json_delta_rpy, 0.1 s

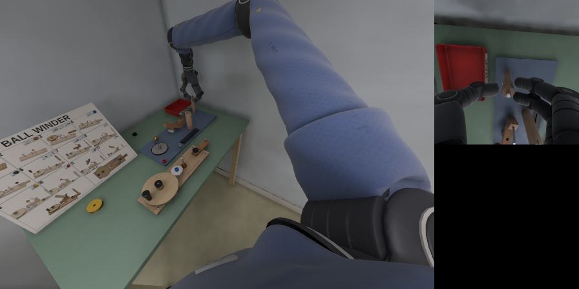R 1004 -299 112, -1 0 -100, -84 -54 1, 26, tips 0 -25 158, 15 23 160, -15 23 160. Base. Camera 131 -42 578, 63 -32 -71, -45 -89 0

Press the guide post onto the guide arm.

{"arm": {"position": {"x": 0.6, "y": -0.2, "z": -11.4}}}
